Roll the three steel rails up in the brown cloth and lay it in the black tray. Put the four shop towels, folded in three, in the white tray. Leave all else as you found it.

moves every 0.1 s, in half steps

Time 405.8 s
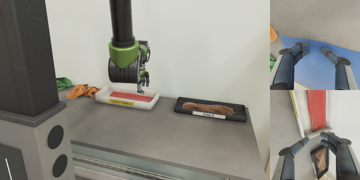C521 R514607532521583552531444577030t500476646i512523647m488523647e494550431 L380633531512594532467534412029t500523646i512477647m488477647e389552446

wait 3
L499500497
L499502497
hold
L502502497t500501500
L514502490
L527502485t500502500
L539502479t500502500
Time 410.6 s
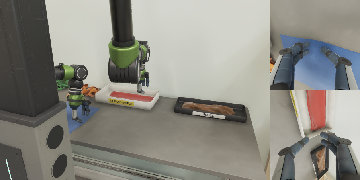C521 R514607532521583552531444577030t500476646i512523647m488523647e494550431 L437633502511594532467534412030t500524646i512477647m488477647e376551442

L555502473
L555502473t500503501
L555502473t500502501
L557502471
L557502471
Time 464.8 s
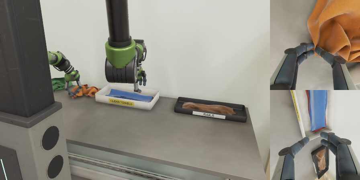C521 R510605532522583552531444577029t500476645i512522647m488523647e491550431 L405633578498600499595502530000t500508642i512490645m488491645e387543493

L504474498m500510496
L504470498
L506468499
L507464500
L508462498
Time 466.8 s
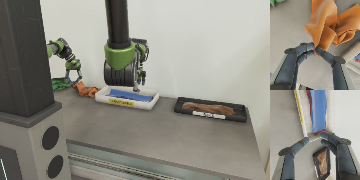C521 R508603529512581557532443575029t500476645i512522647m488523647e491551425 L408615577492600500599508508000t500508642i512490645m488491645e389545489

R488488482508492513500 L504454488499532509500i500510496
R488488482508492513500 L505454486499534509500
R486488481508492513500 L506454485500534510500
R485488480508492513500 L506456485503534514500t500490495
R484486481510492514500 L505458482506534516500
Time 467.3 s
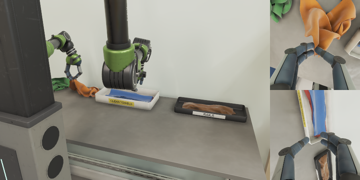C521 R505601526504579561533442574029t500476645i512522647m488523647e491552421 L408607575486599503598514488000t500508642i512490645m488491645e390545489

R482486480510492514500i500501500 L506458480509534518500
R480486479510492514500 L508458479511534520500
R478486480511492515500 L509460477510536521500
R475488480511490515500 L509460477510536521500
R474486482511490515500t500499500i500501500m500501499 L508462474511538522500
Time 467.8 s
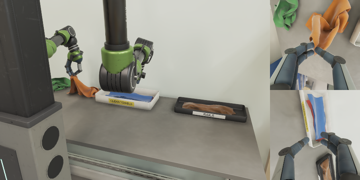C521 R500598522491574566535440572030t500476645i512523647m488523647e490552415 L410598571474596515589529466000t500508642i512490645m488491645e392547484

R472486481511490515500 L507462476512538521500
R471486482510490517500m500501500 L508462474512538521500
R471484482510490517500 L508462474511538522500
R468486483510490517500t500499500m500501500 L509462472513538524500
R470484484511490515500 L509462472513540524500
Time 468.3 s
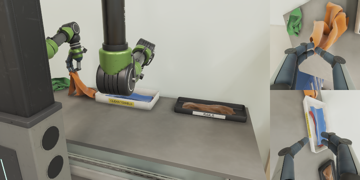C521 R495596519479568570537439570032t500475646i512524647m488524647e488552410 L411591567467589530572545448000t500507642i512490645m488491645e393549478

R470484484513490516500i500501500m500501500 L509462472513540524500
R470484484512492518500 L509462472513540524500
R468484483512492518500 L508462474514540522500
R469482486510492517500 L507460473516540516500
R469482486510492517500 L507460473519540511500
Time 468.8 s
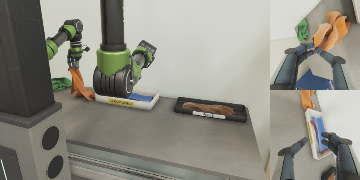C521 R488593517468560573540438568033t500474646i512525647m488525647e487552406 L413584562466581548549559436000t500507642i512490645m488491645e393550470

R469482486512492518500 L507460473521540505500
R469482486512492518500t500499500i500501500m500501500 L507460473522542503500
R470482487512492518500 L505460475523542502500
R472484488512492518500 L505462475525542503500
R474488489510492517500 L505462475525542503500
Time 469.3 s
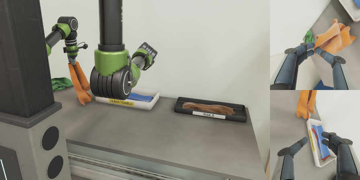C521 R483589515458550576544438565035t500473646i512526647m488525647e486552403 L414576558480571567530570435000t500507642i512490645m488491645e389552459

R475490490509492518500t500499500m500501500 L507462476524542504500
R477492491508492520500 L507462476522540503500m500510496
R479492492505492521500 L506462477522540503500
R480492494505492521500 L506462477523540502500
R480492494505492521500i500501500 L506460477523540502500
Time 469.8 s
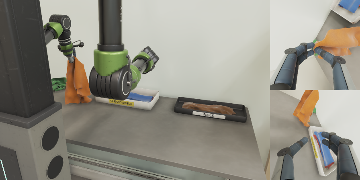C521 R478588513448541575548442565036t500473646i512526647m488526647e485552402 L416569555499560580511579440000t500507642i512490645m488492645e384552447

R480492494505494521500 L508458479523540502500
R482492495504494519500 L508458479522538500500
R482492495504494519500 L508458479520538499500
R483492496504494519500t500499500m500501500 L506456480519536496500
R485494494504494519500 L506456480517536493500
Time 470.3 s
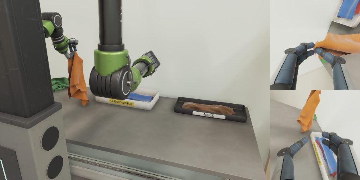C521 R475586513441532574553446566037t500472646i512527647m488526647e485552403 L418562551518550585499586450000t500507642i512490645m488492645e381551438

R486496495504494519500 L508454481516534491500
R486496495504494519500 L507454483516534491500
R488496496505494518500i500501500 L507454483516534491500
R488496496503494517500 L507454483514532490500
R488496496503496517500 L509454484514532490500
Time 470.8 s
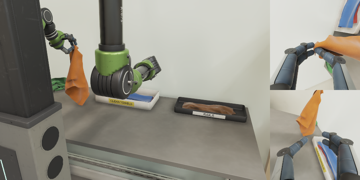C521 R472585512434522572557452567038t500472646i512527647m488527647e486552405 L421552548542539582493592460000t500507642i512490645m488492645e382550433

R490496498503496517500 L507454486514530490500
R490498498501496516500m500501500 L507456486513528492500
R491498499503496514500 L506456487511528491500
R491500499503496514500 L508458489511526491500
R494500498503496514500 L508460489510526492500
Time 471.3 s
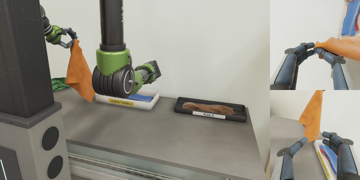C521 R470585512430514570560457568039t500472646i512527647m488528647e487552407 L423544546559530575492595469000t500507642i512490645m488492645e384550433

R494500498504496512500 L508464489510524492500
R497500498502496508500 L504472491
hold
R498498499
hold
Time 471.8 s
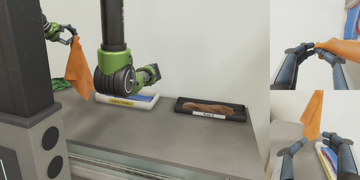C521 R470585512428510569560459569039t500472646i512527647m488528647e487552408 L424540545566525571492596473000t500507642i512490645m488492645e386550434

hold
hold
hold
hold
hold
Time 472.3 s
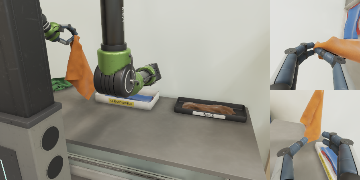C521 R469585512428510569560459569039t500472646i512527647m488528647e487552408 L424540545566525571492596473000t500507642i512490645m488492645e386550434

hold
hold
hold
hold
hold
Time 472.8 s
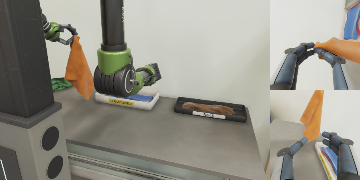C521 R469585512428510569560459569039t500472646i512527647m488528647e487552408 L424540545566525571492596473000t500507642i512490645m488492645e386550434

hold
hold
hold
hold
hold
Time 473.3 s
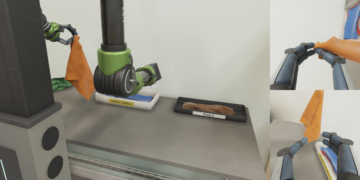C521 R469585512428510569560459569039t500472646i512527647m488528647e487552408 L424540545566525571492596473000t500507642i512490645m488492645e386550434

hold
hold
hold
hold
hold
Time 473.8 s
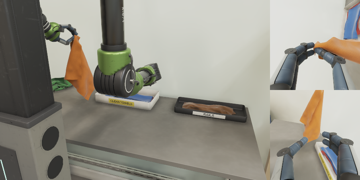C521 R469585512428510569560459569039t500472646i512527647m488528647e487552408 L424540545566525571492596473000t500507642i512490645m488492645e386550434

hold
hold
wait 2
R495496497499500502500 L498500496505506503500
R491494496499502504500 L498500496508510506500
R488492496498502506500 L499500494511516508500
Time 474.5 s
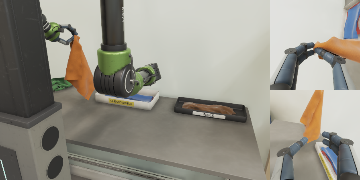C521 R469584512428510569561460569039t500472646i512527647m488528647e487552408 L424540545567525570490596475000t500507642i512490645m488492645e386550434

R485492497497502508500 L499498494513518509500
R483490496495502507500 L499498494513520509500
R482490497495502507500 L499498494515522510500
R481490496495502507500 L502498494516524511500
R481488496496502509500 L502498494518526513500
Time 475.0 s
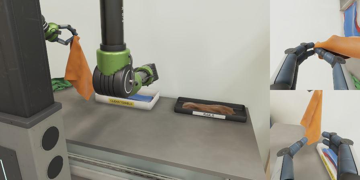C521 R466583512429509570563465569039t500472646i512527647m488528647e487552407 L424540544574524563481597486000t500507642i512490645m488492645e387551435

R479488495496502509500 L502500494518526513500
R479488495496502509500 L500500493518526513500
R479486495496504509500 L500500493518526513500
R479486495495504511500m500499500 L500498493520528514500
R476486496495504511500 L500498493520528516500
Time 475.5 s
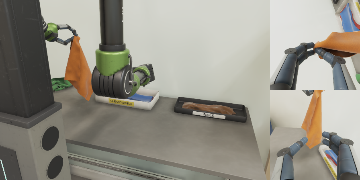C521 R463581512430507571566470569039t500472646i512527647m488528647e486552404 L424540543582523553473596500000t500507642i512490645m488492645e387551438

R476486496495502511500 L502498494521530515500
R476486496495502511500 L502498494518532513500
R476486496493502510500 L502498494519534508500
R476486496493502510500 L502498494518534505500
R476486496495502511500t500501500i500499500 L499500494517536504500
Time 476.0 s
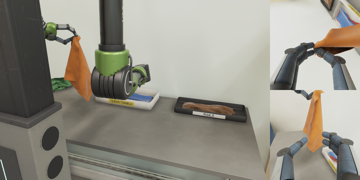C521 R458578511431505572569478568038t500472646i512527647m488527647e486552402 L425540542589524538467592518000t500507642i512490645m488492645e387552443

R476486496495504511500 L502500494516536501500
R476486496495504511500 L501498496516536501500
R476486496495504511500 L502498494516536501500t500490496
R476486496495502511500 L502498494516536501500
R477488494495502511500 L502498494515536503500
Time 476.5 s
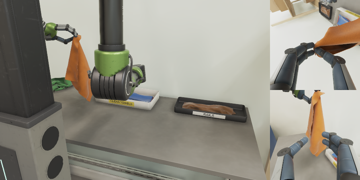C521 R454576511432503573572485568037t500472646i512527647m488527647e486551400 L426540541596523518472589536000t500507642i512490645m488492645e387552450

R479488495496502509500m500499500 L501498496513534502500m500510496
R479488495494502508500 L501498496513534502500
R479486495494502508500 L502498494514532500500
R481488496494502508500 L502498494514532500500t500489495
R481488496496502509500 L502498494513530502500
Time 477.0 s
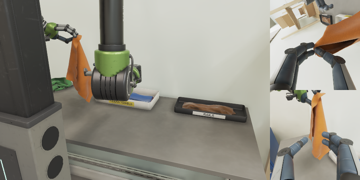C521 R449574511433502574574492567037t500472646i512527647m488526647e486551398 L426540540597523498481585549000t500507642i512490646m488492645e386552457

R483490496496504509500 L503498495512528501500
R483490496497502508500 L502498497512526501500
R485490494497502508500 L502498497512524501500
R486490495 L501498496509522501500
R491494496498502503500 L501498496
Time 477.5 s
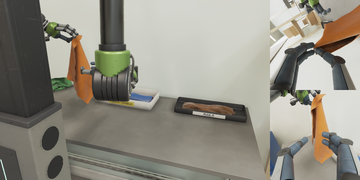C521 R446572510434500575575499566037t500472646i512527647m488526647e487551396 L426540539595525482491580559000t500507642i512490646m488492646e385552463

hold
L501500496502504501500
R499498497
L501498498
L501498498
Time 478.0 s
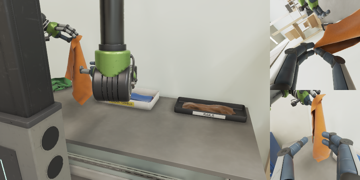C521 R445571510435500576576500565037t500472646i512527647m488526647e487551396 L426540539594525478493579560000t500507642i512490646m488492646e385552464

hold
hold
hold
hold
hold
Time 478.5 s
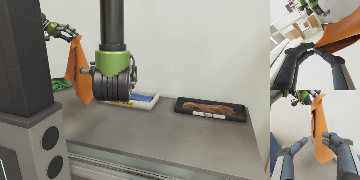C521 R445571510435500576576500565037t500472646i512527647m488526647e487551396 L426540539594526478493579560000t500507642i512490646m488492646e385552464

hold
hold
hold
hold
hold
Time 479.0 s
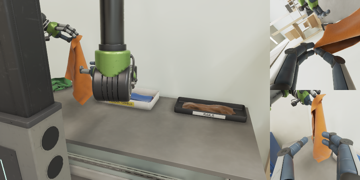C521 R445571510435500576576500565037t500472646i512527647m488526647e487551396 L426540539594526478493579560000t500507642i512490646m488492646e385552464

hold
hold
hold
hold
hold
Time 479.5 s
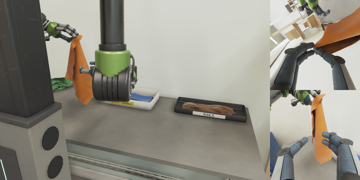C521 R445571510435500576576500565037t500472646i512527647m488526647e487551396 L426540539594526478493579560000t500507642i512490646m488492646e385552464

hold
hold
hold
hold
hold
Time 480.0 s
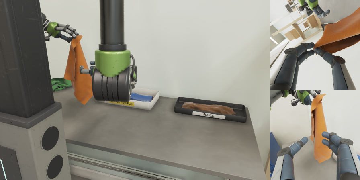C521 R445571510435500576576500565037t500472646i512527647m488526647e487551396 L426540539594526478493579560000t500507642i512490646m488492646e385552464

hold
hold
hold
hold
hold
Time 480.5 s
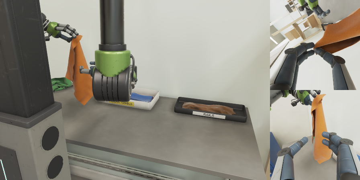C521 R445571510435500576576500565037t500472646i512527647m488526647e487551396 L426540539594526478493579560000t500507642i512490646m488492646e385552464

hold
hold
hold
hold
hold
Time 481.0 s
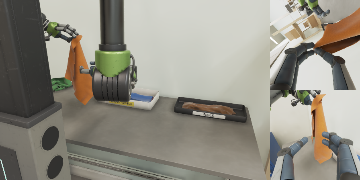C521 R445571510435500576576500565037t500472646i512527647m488526647e487551396 L426540539594526478493579560000t500507642i512490646m488492646e385552464

hold
hold
hold
hold
hold
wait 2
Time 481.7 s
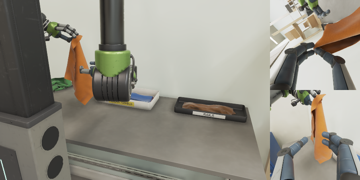C521 R445571510435500576576500565037t500472646i512527647m488526647e487551396 L426540539594526478493579560000t500507642i512490646m488492646e385552464

hold
hold
hold
hold
hold
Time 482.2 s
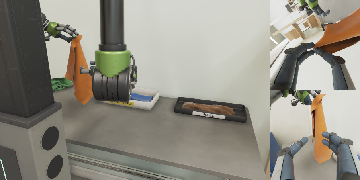C521 R445571510435500576576500565037t500472646i512527647m488526647e487551396 L426540539594526478493579560000t500507642i512490646m488492646e385552464

hold
hold
hold
hold
hold
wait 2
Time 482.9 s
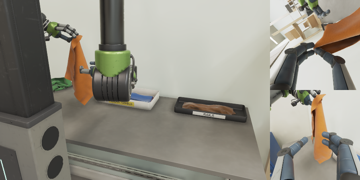C521 R445571510435500576576500565037t500472646i512527647m488526647e487551396 L426540539594526478493579560000t500507642i512490646m488492646e385552464

hold
hold
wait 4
R488512499500504500500
R476524500502510501500
R463538501502518501500
